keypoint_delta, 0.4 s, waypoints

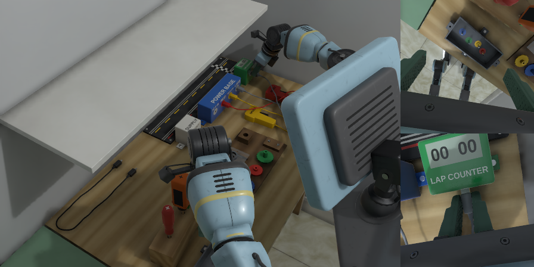R 221 1028 1412, -31 93 19, 53 0 85, 15. L 15 806 586, 0 100 0, 11 0 99, 110. Base. Camera 1083, 0 70 72, 100 0 0

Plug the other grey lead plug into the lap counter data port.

R489506510510502508503501495 L499500501501501501501500501 B500500499
